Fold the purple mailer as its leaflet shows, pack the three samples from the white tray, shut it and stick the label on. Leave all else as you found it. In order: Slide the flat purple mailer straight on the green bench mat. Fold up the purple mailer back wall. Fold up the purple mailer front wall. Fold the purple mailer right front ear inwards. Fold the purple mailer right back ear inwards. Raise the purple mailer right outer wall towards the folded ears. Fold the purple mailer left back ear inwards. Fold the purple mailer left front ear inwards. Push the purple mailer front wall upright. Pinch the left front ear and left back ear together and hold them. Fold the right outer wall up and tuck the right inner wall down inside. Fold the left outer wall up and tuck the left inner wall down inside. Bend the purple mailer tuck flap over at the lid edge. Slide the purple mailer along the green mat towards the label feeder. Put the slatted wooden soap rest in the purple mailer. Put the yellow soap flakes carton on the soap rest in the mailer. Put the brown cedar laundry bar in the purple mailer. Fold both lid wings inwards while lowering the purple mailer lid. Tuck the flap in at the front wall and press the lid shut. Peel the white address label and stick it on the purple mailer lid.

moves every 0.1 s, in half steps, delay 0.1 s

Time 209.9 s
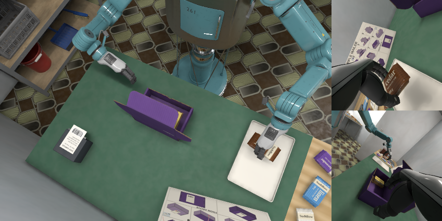C571 R440702354521597484577474441063t516508625i521586625m504586625e416696435 L578715279524594478567500574059t516491625i521417625m504417625e632681358

L439498529500538500500
L442498527500538500500
L442498527500536500500
L442496527502536502500
L442496527502538502500
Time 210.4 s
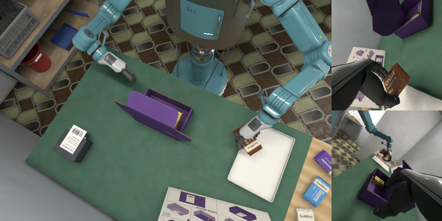C571 R440702354521597484577474441063t516508625i521586625m504586625e416696435 L562715286516594471588500547059t516491625i521417625m504417625e629682356

L442496527500538500500
L442498527500538500500
L442498527500536500500
L442496525500536500500
L442496525500538500500
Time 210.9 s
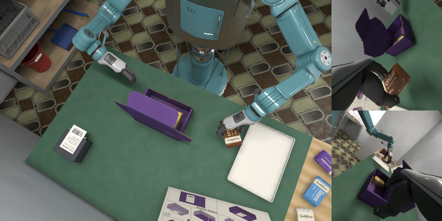C571 R440702354521597484577474441063t516508625i521586625m504586625e416696435 L546714293505594467599500514059t516491625i521417625m504417625e623685353

L442496525502538500500
L442498527502536500500
L442496525500536500500
L442498525500538500500
L442498525500538500500
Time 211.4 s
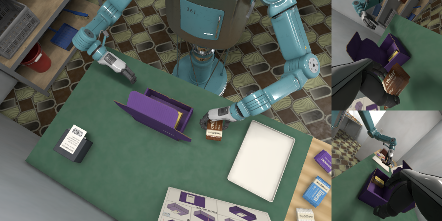C571 R440702354521597484577474441063t516508625i521586625m504586625e416696435 L530713300494595468598500480059t516491625i521417625m504417625e612687348

L446496524500534500500
L453496523500530500500
L466498516500522502500
L484498507
L498500502500502500500
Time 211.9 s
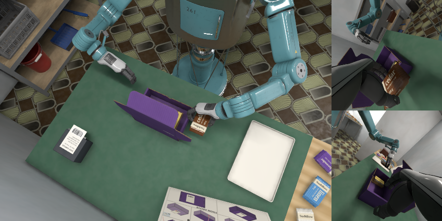C571 R440702354521597484577474441063t516508625i521586625m504586625e416696435 L518713306485594471589500455059t516491625i521417625m504417625e601687344

hold
hold
L478500506
L456500516
L430502527
L412502534
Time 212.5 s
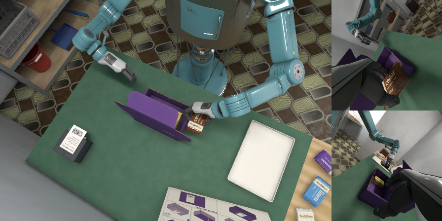C571 R440702354521597484577474441063t516508625i521586625m504586625e416696435 L513713307485595471589500455059t516492625i521417625m504417625e597688344

L403504536
L401504536
L401502536
L401502538
L401504538
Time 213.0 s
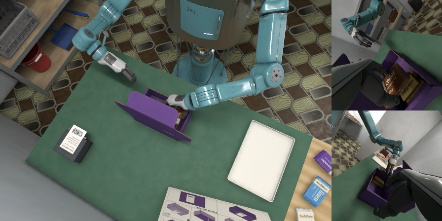C571 R440702354521597484577474441063t516508625i521586625m504586625e416696435 L488714317485595471589500455059t516492625i521417625m504417625e578689343

L406510535
L430530525
L458554516
L482572507
L495576503
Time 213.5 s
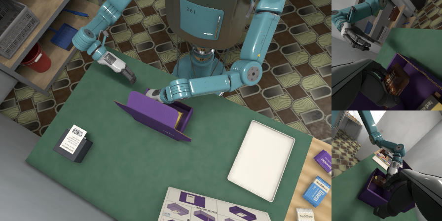C571 R440702354521597484577474441063t516508625i521586625m504586625e416696435 L468721324486595471589500455059t516492625i521417625m504417625e561689347

L502568500
L502554500
L500538500
L500530502
L500524500
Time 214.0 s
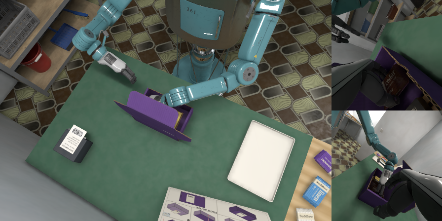C571 R440702354521597484577474441063t516508625i521586625m504586625e416696435 L467738325485595471589500455059t516492625i521417625m504417625e560696351

L500522500
L500512500
hold
hold
R498498491491494506500t499497500i500502500m500502500 Lt500492500i500505500m500502500
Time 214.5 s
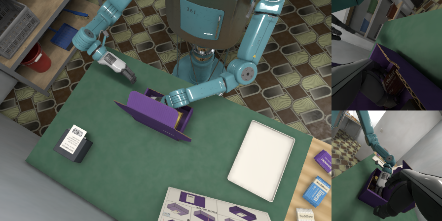C571 R440702354521597484577474441063t516508625i521586625m504586625e416696435 L467742325485594471589500455059t516492625i521417625m504417625e560697352

R496494481484484511500 Lt500501500i500501500m500501500
R495492475477478514500 Li500499500m500499500
R495490473475478515500 L500498498t500501500i500498500m500498500
R493492472474478517500 L500484500t500501500i500498500m500497500
R493492472474476517500 L500466500t500502500i500497500m500497500e505484487
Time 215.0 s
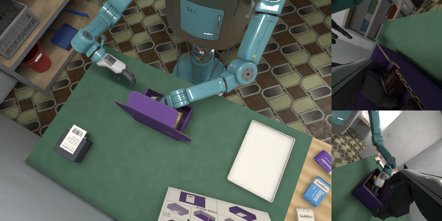C571 R439701349515595472586474456068t515505625i521588625m504588625e417695431 L467742325485594471589500455063t516494625i521415625m504416625e560697352

R493492472474476517500 L500448500t500503500i500495500m500495500
R493492472475478515500 L502434500t500502500
R493492472475478515500 L504414501m500497500
R493492472474476517500 L515404497504500501500
R491492472474476517500 L547422489510498500500
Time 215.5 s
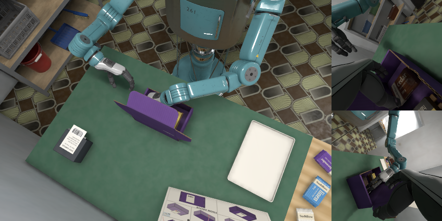C571 R437699341509588453596480481068t515505625i521588625m504588625e418692426 L468726325485594471589500455070t515496625i521410625m504411625e561691348

R491494472475476515500 L579448483518498501500
R493494472475478515500 L598466476522498502500
R493492472474478517500 L603472475522498502500
R493494474477480516500 L604476477524496503500
R494494478479482512500 L604476477524496503500
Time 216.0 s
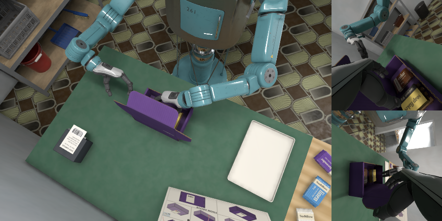C571 R434696332509576435600494506068t515505625i521588625m504588625e419689421 L487712320484597484590508457071t515496625i521410625m504410625e576689343

R496496487488490508500 L605476475522498502500
L601476475520500504500
R498500500 L585478474513504507500
R498500500500500500500 L563480469502510509500
L532482470488516510500
